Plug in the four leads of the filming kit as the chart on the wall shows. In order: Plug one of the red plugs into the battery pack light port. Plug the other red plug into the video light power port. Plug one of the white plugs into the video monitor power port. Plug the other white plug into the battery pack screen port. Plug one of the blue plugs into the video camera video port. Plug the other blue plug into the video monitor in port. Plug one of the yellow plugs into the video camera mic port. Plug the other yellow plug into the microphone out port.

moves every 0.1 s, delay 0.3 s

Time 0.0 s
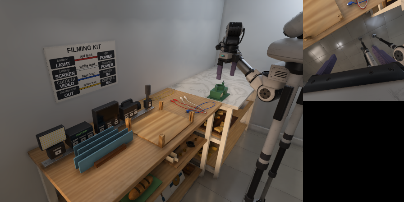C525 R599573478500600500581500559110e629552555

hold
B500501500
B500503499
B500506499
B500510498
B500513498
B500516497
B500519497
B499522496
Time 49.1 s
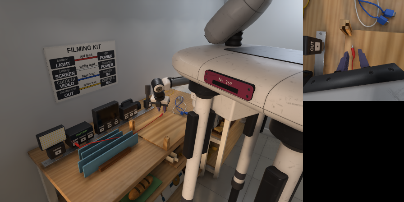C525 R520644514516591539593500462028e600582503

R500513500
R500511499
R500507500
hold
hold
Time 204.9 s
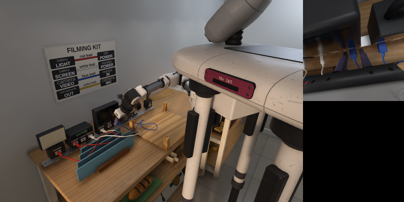C525 R454643472458586530563503578036e549583510

R521465505500494499500
R525475520500490498500
R531487533500487499500
R535496538499487499500e571520497
R537500540500487499500e570521491
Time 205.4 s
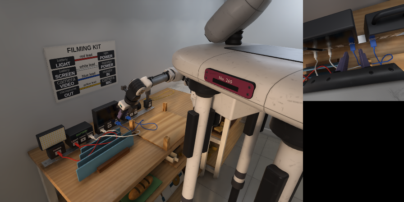C525 R461628470457586529560503580031e557576509

R538500541500488499500e564523486
R538500541500488498500e558525484
R538500541500487498500e549522481
R537500541500487499500e543522480
R538500541500488499500
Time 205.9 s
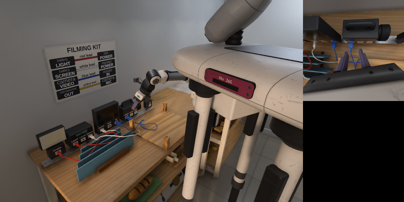C525 R479624489453587518540503591031e592585507

R538500541501488499500
R538501541501487498500e524515484
R538500541500487498500e518512487
R537500541500487498500e513508490
R533500541501487499500e507506494
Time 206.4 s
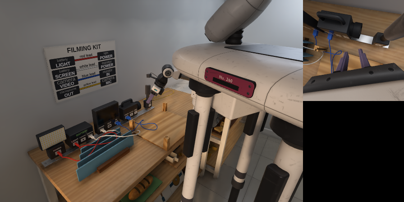C525 R499624511452588507519502598031e613597497

R528500541501488499500
R518500542501488499500
R507500543501487499500
R494500544501487498500
R484500545501488498500e459489526
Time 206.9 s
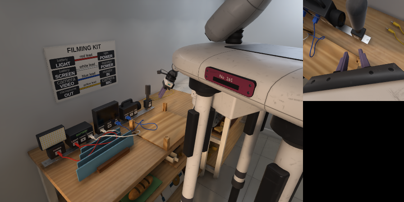C525 R517624532453588497496502600031e619602493

R474500546501488499500e451486527
R469500546502488499500
R467502545502488499500
R469505543502488499500
R475518535502488499500
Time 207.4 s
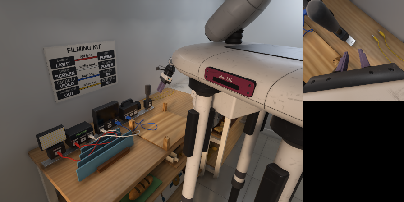C525 R514625555457589487474502596031e602599503

R480530526502488499500
R485540515502490499500e466508504
R488541507502492499500e479510501
R491533502e490513500
R493522499
